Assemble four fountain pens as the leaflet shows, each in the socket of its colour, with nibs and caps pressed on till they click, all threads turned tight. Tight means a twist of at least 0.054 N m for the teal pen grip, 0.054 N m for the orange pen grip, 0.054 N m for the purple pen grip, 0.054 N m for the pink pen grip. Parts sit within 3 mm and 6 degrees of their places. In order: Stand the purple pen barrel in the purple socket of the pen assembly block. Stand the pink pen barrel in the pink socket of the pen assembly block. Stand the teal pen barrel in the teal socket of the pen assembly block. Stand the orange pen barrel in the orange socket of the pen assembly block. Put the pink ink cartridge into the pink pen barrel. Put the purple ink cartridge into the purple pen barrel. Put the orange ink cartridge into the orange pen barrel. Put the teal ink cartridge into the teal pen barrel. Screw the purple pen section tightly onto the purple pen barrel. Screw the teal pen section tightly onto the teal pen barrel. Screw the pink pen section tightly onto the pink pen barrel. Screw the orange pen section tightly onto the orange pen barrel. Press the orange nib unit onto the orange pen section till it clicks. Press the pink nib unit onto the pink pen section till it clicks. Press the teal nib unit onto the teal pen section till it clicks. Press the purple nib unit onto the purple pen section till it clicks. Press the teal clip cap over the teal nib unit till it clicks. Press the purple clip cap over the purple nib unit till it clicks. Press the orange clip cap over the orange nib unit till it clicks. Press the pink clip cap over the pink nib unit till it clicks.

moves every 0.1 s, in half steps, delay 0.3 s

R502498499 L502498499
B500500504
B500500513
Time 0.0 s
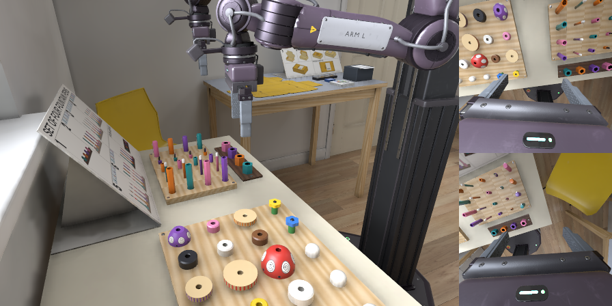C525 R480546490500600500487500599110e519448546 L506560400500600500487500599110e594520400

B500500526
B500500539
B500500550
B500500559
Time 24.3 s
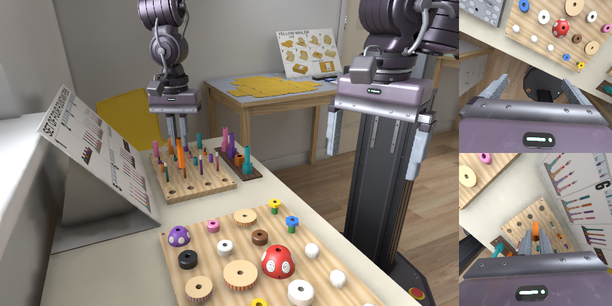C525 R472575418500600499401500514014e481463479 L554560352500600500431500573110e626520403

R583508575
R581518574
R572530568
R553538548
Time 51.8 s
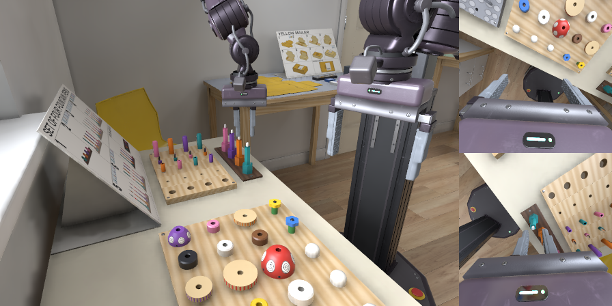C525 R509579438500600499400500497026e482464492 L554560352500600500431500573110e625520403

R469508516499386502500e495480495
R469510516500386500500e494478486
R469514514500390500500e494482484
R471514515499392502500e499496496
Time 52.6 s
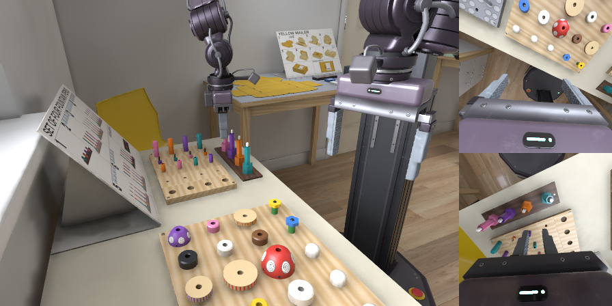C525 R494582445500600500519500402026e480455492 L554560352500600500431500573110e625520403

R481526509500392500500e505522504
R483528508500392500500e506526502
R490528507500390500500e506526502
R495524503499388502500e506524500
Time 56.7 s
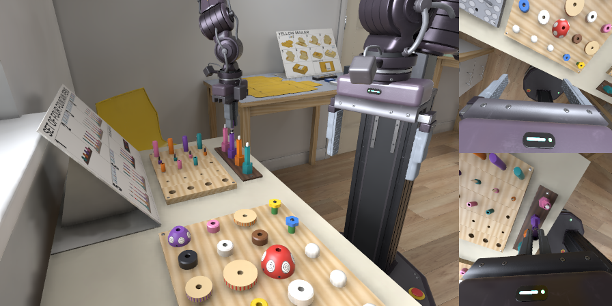C525 R501583463500600500562499579011e487457512 L554560352500600500431500573110e625520403

hold
R502502501500550500500
R502502501500600500500
R502502501500616500500
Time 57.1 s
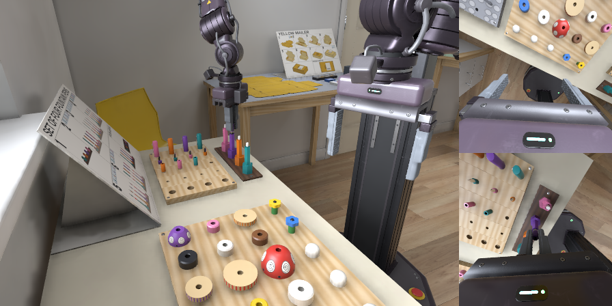C525 R501584463500600500562500579011e487458511 L554560352500600500431500573110e625520403

R502502501500616500500e503506503
R502502501500618500500
R504502501500618500500
R504502501500616500500
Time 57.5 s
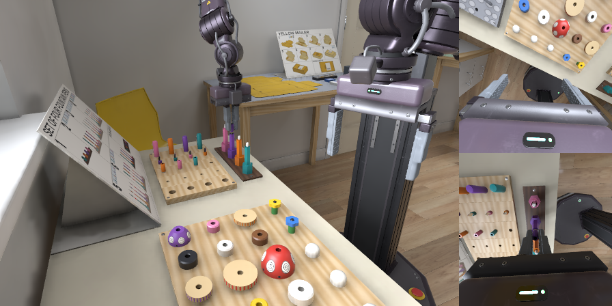C525 R501585463500600500595500531011e488459513 L554560352500600500431500573110e625520403

R502502501500616500500
R502502501500618500500e500504500
R504502501500618500500
R504502501500618500500
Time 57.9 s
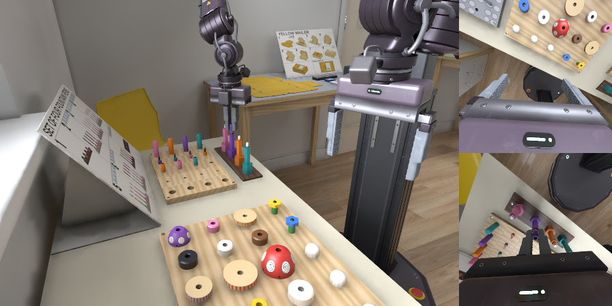C525 R501585463500600500584500445011e489460514 L554560352500600500431500573110e625520403

R502502501500618500500
R502502501500618500500
R502502501500618500500
R502502501500616500500e501502502
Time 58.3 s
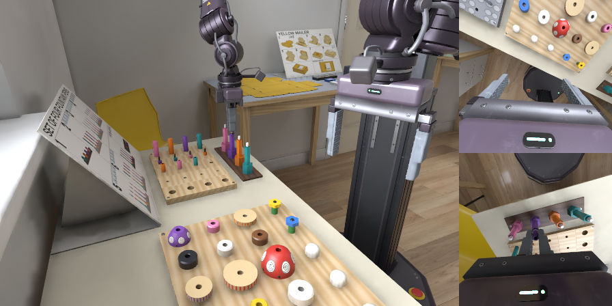C525 R501585463500600500510500400011e490461516 L554560352500600500431500573110e625520403

R504502501500616500500
R502502501500618500500
R502502501500618500500
R502502501500618500500
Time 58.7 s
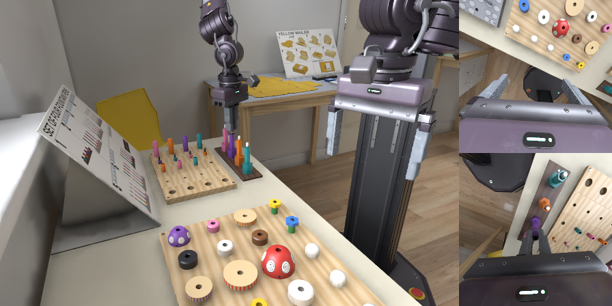C525 R501585463500600500429500430011e491462517 L554560352500600500431500573110e625520403

R502502501500616500500e498500499
R502502501498618499500
R502502501500618500500
R504502501500618500500
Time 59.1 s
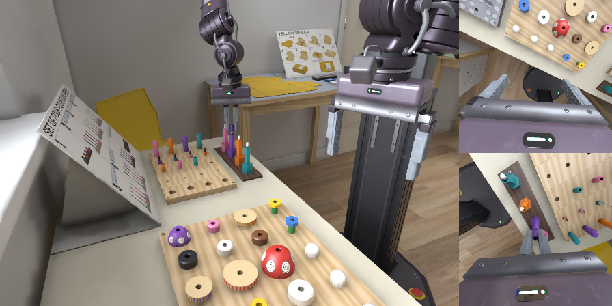C525 R501585463500600500401500512011e492463518 L554560352500600500431500573110e625520403

R504502501500608500500
R502502501500566500500
R502500501500524500500
hold
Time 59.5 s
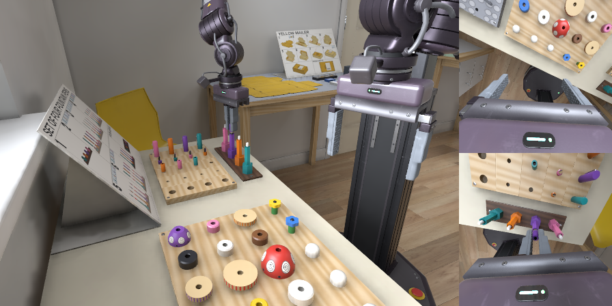C525 R501585463500600500447500585011e493464518 L554560352500600500431500573110e625520403

hold
R502498501
hold
hold
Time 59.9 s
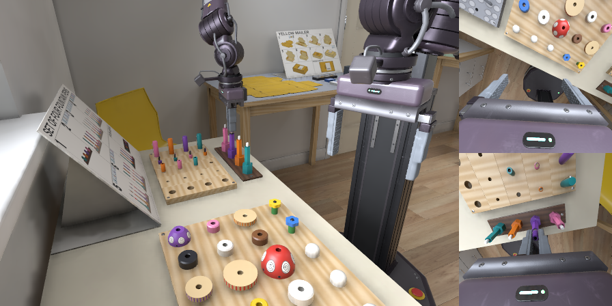C525 R501585463500600500475500597011e493464519 L554560352500600500431500573110e625520403

hold
R502498499500500500510
R502498499500500500508
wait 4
R504500501500496500500
R504500501500460500500
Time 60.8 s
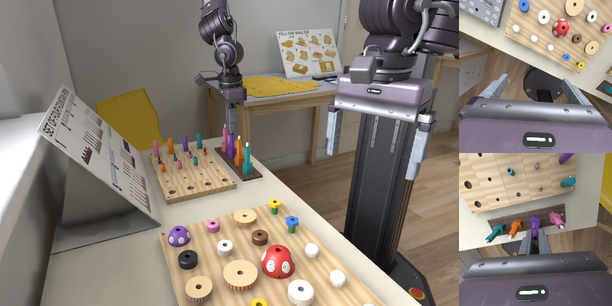C525 R501585463500600500475500597018e493464519 L554560352500600500431500573110e625520403

R502500501500414500500
R502500501499390502500
R502500501499386502500
R502498501500384500500
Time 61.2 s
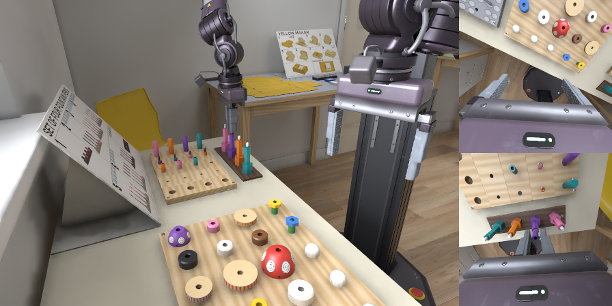C525 R501585463500600500462500593019e493464519 L554560352500600500431500573110e625520403

R502498499500384500500e492494492
R502498501500384500500
R502498499500384500500
R504498501500384500500
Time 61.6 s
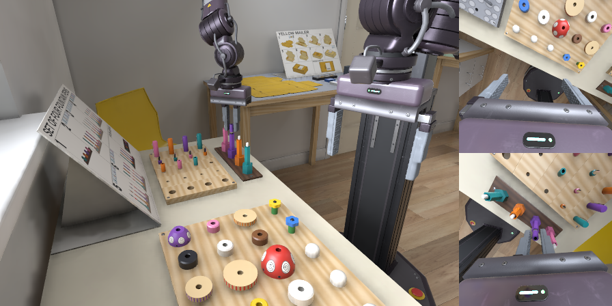C525 R501585463500600500405500531019e493464518 L554560352500600500431500573110e625520403

R502498501499384502500
R502500501499386502500
R502498501500384500500e493494490
R502498501500384500500
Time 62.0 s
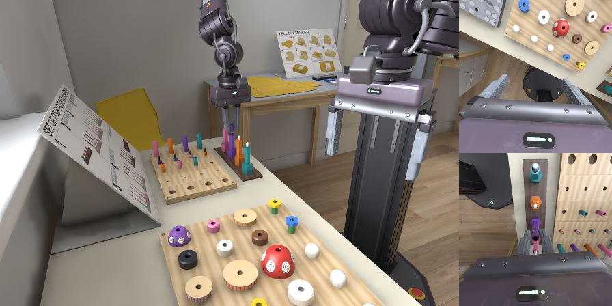C525 R501585463501600500416500446019e492463517 L554560352500600500431500573110e625520403

R502498501499384502500
R504498501500384500500
R502498499500386500500
R502500501500384500500
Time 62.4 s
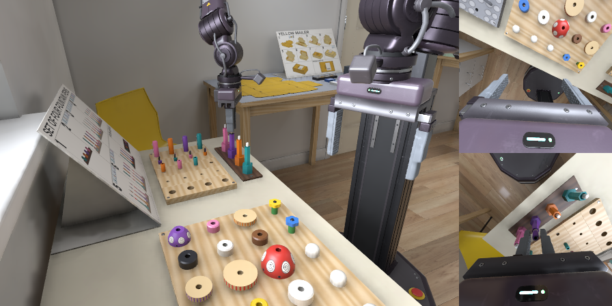C525 R501585463501600500489500401019e491462516 L554560352500600500431500573110e625519403

R502498501499384502500e493494490
R502498499499386502500
R502498499500384500500
R504498501500384500500
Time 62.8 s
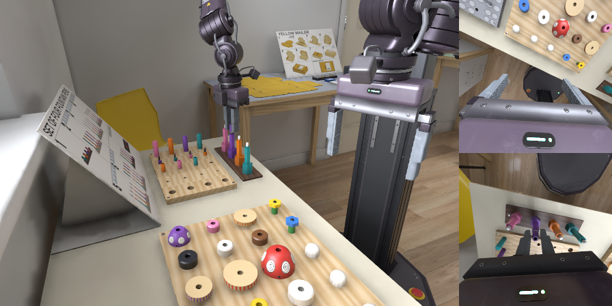C525 R501585463501600500571500430019e490461515 L554560352500600500431500573110e625520403

R502498501500388500481
R502498501500424500500
R502498501500470500500
hold
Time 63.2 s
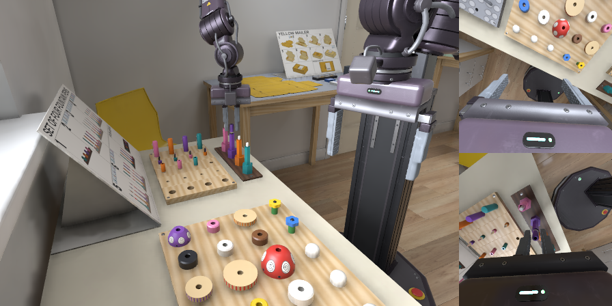C525 R501585463500600500599500511019e489460514 L554560352500600500431500573110e625520403

hold
hold
hold
hold
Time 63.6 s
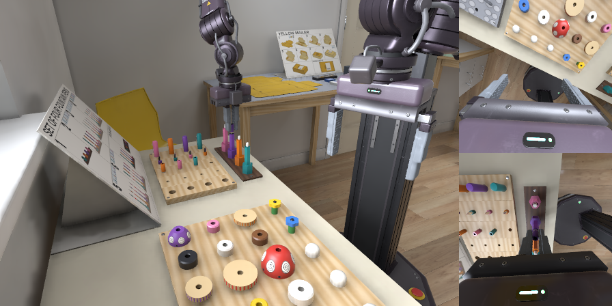C525 R501585463500600500590500544011e489460513 L554560352500600500431500573110e625520403

R502500501500550500500e499502496
R502500501500598500500
R502500501500612500500
R502500501500612500500
R502500501500614500500
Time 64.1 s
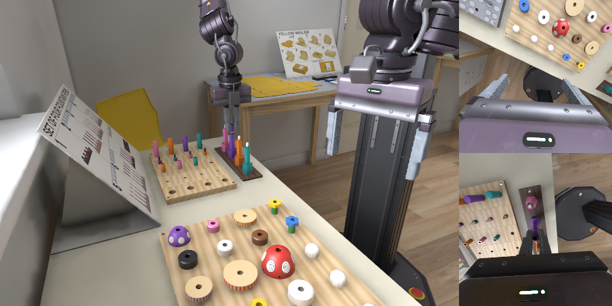C525 R501585463500600500598500518011e489460513 L554560352500600500431500573110e625520403

R502500501502614501500e499502498
R502500501502614501500
R502500499500614500500
R502500501499612502500
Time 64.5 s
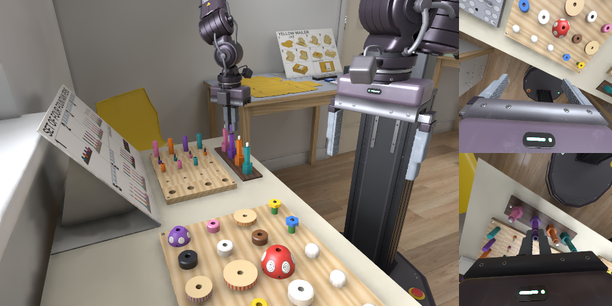C525 R501585463501600500577499437011e490461515 L554560352500600500431500573110e625520403

R502500501500612500500
R502500501500614500500
R502500501502614501500
R504500501502614501500e501506498
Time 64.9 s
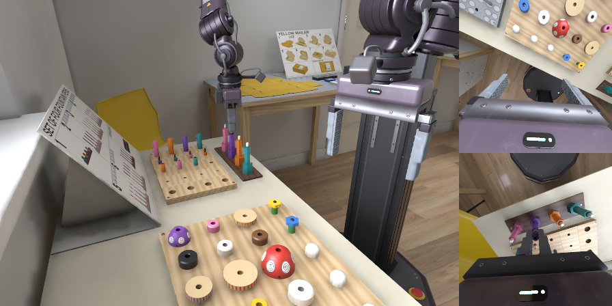C525 R501585463500600500501500400011e491462516 L554560352500600500431500573110e625520403

R502500501500614500500
R502500501500614500500
R504500501500614500500
R504500501500612500500
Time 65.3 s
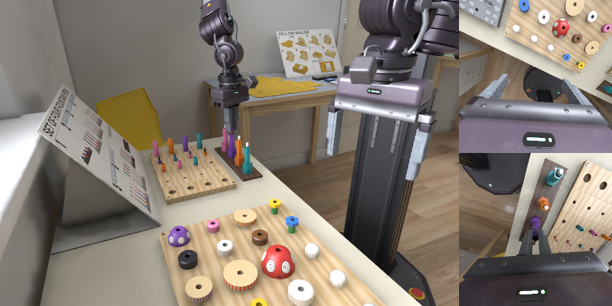C525 R501585463500600500424500435011e492463517 L554560352500600500431500573110e625520403

R502500501500614500500e499502498
R502500501500614500500
R502500499500614500500
R504500501500614500500
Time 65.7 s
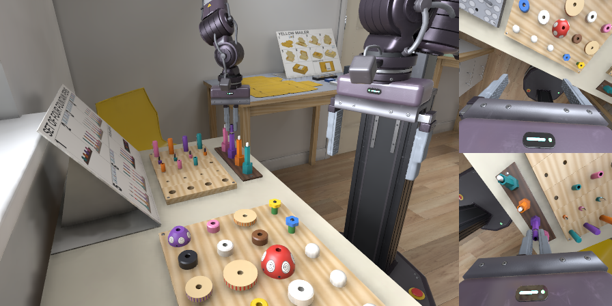C525 R501585463500600500401500517011e493464518 L554560352500600500431500573110e625520403

R504500501500606500510
R502500501500564500508
R502500501500522500500
R502498499
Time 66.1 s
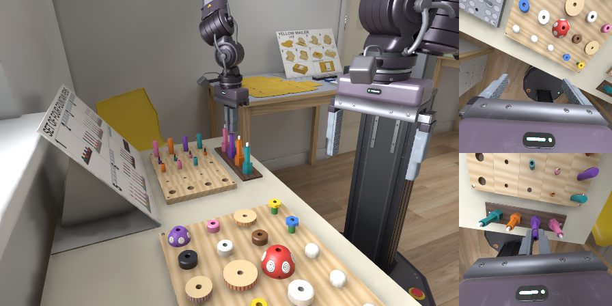C525 R501585463499600500449500586011e493464519 L554560352500600500431500573110e625520403

R502498499500492500500
R502498499500450500500
R502498499500406500500
R502498499500390500500e492492492
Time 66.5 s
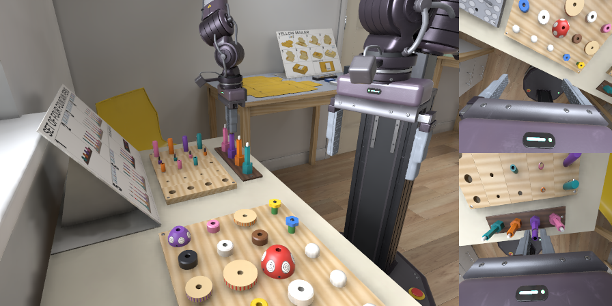C525 R501585463500600500466500594019e493465519 L554560352500600500431500573110e625520403

R502498501500388500500
R502498501500386500500
R504498501500386500500
R504498501500386500500
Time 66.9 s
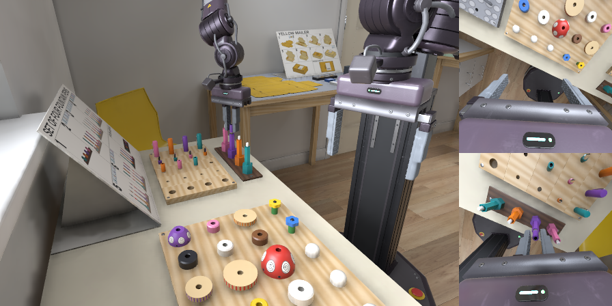C525 R501585463500600500414500551019e493464518 L554560352500600500431500573110e625520403

R502498499500386500500
R502498499500386500500
R502500501500386500500e492494492
R502500501499388502500
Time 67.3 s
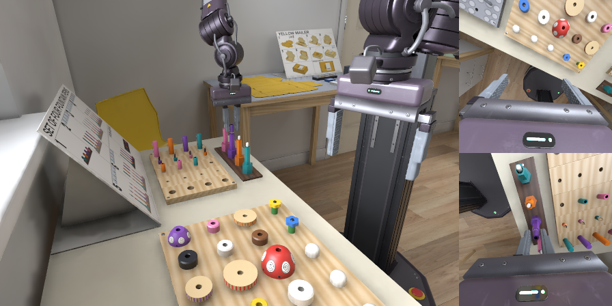C525 R501585463500600500406500466019e492463518 L554560352500600500431500573110e625520403

R502498499499388502500
R504498501500386500500
R502498501500386500500
R502498501500386500500e493494490
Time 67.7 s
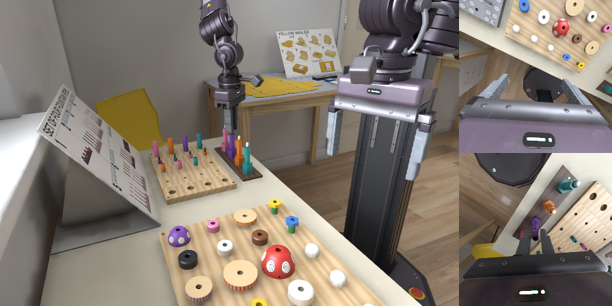C525 R501585463500600500465500406019e491462516 L554560352500600500431500573110e625520403

R502498501500386500500
R500498500500388500500
R502498499500386500500
R504500501500386500500
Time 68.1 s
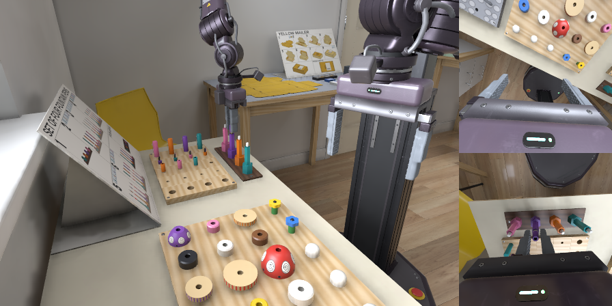C525 R501585463500600500550500414019e490462515 L554560352500600500431500573110e625520403

R502500501500386500500e493494490
R502498501500386500500
R502498499500394500481
R504498499500436500500
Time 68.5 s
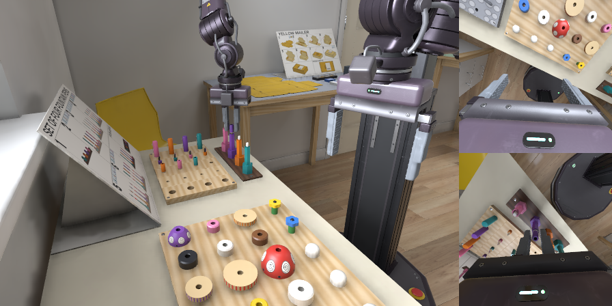C525 R501585463500600501599500483019e489461514 L554560352500600500431500573110e625520403

R502498501
R502498501500498500500
hold
hold
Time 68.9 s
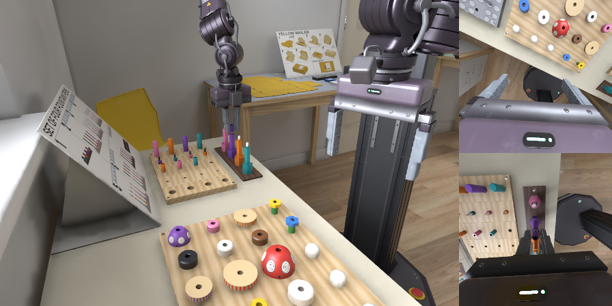C525 R501585463500600501590500543019e488460512 L554560352500600500431500573110e625520403

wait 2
R502498501500548500500
R502498501500596500500
R502498501499612502500e501502502
R504500501499614502500
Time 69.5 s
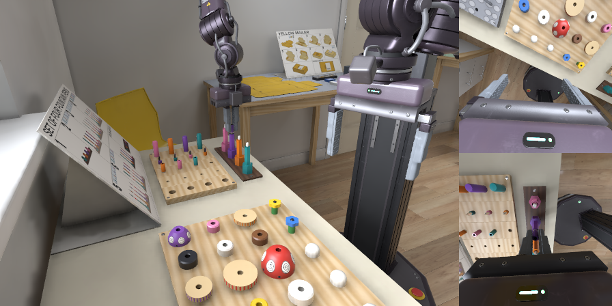C525 R501585463500600501590500543011e488460512 L554560352500600500431500573110e625520403

R502500501500614500500
R502498501500612500500
R502498501500614500500
R502498501500614500500
